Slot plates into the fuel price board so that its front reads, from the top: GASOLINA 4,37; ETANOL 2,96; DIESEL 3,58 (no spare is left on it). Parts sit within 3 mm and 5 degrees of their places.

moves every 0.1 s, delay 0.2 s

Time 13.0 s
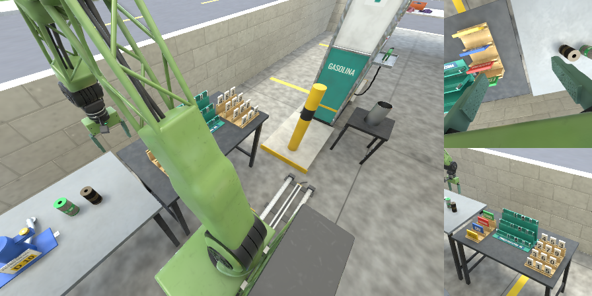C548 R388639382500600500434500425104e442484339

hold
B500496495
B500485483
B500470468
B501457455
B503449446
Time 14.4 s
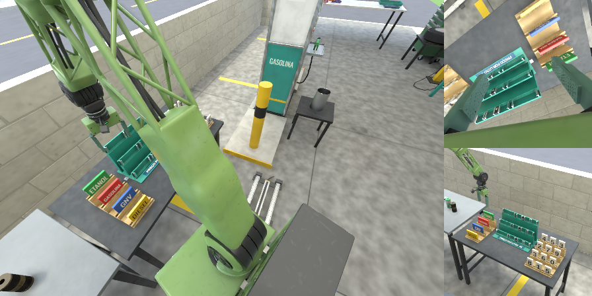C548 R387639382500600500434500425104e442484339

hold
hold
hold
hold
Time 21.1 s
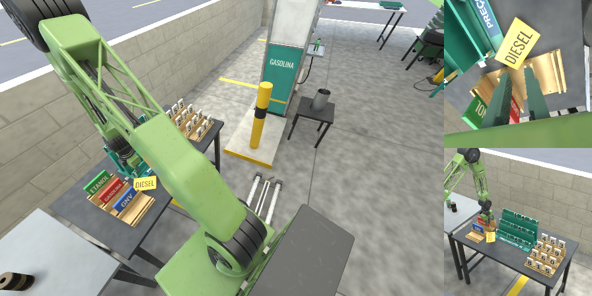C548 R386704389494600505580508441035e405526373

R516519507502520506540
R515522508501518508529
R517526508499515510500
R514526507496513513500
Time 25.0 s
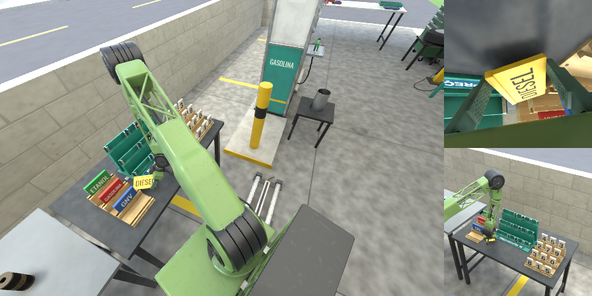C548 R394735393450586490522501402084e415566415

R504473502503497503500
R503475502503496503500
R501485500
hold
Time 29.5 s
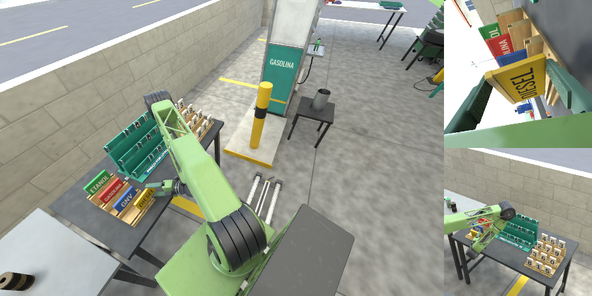C548 R399724370401513498513599500084e424630438

R500505500
R500505500
R500505500
R500505500
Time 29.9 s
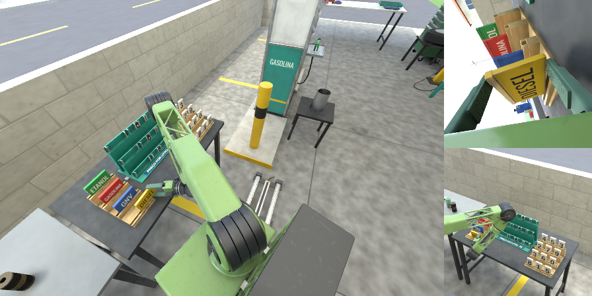C548 R399727370401513498513599500084e424632438

R500505500
R500503500
hold
hold
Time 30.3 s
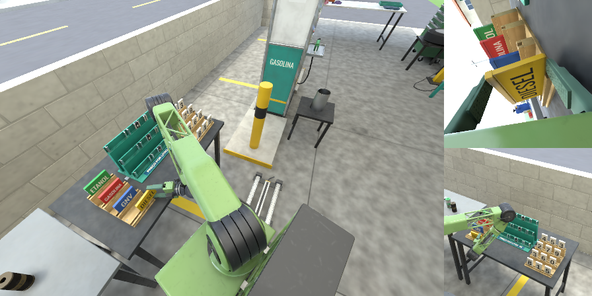C548 R399729370401513498513599500084e424634438

R500500500500500500510
R500500500500500500508
hold
hold
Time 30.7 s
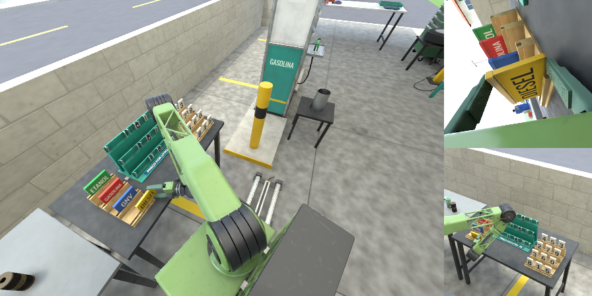C548 R399729370401513498513599500093e424634438

R501500500
R504500498
R506500497
R507499497
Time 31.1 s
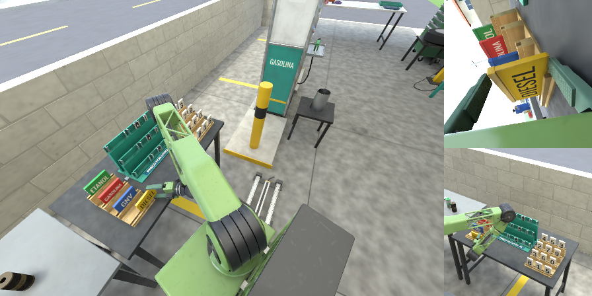C548 R400729369401513498513599500093e425635438

R506499498
hold
hold
hold
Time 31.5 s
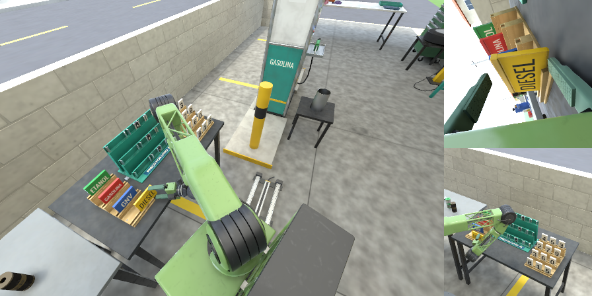C548 R402729369401513498513599500093e427637440

R499495498498496493500
R498491496496491485500
R498489495497489481500
R497492495497490479500
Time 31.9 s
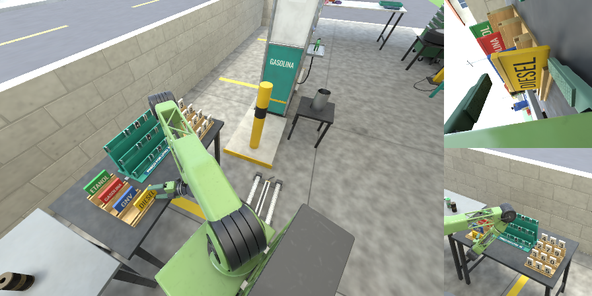C548 R401727368403523492523597499093e427624439

R497493494498492478500
R496494494499493478500
R495496495500495478500
R495498494501497477500
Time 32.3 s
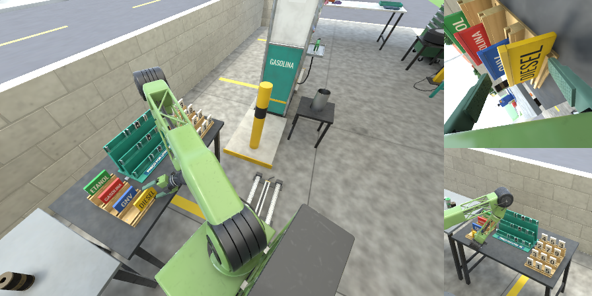C548 R400724365417552478553585500093e421592430

R495500494502500477500
R494501495502504477500
R495502496503507478500
R495503496503509479500
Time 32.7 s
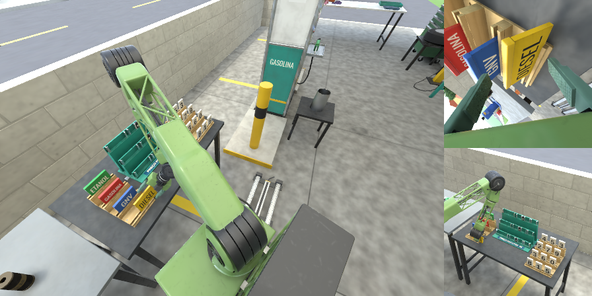C548 R398724363440577480579562501093e408568411

R496505497503511480500
R497506498503512481500
R498506497503513482500
R499506498503514482500
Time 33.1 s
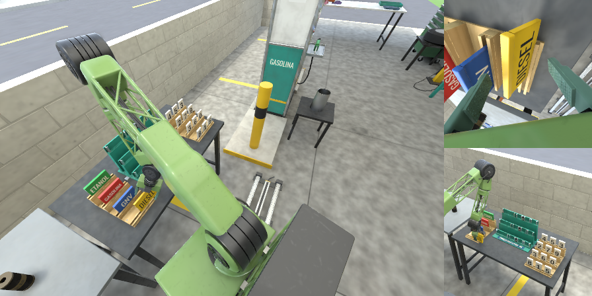C548 R396725362463593490593536489093e395556391

R500507498502515482500
R501508498501515483500
R501508498501514485500
R501507498501513487500
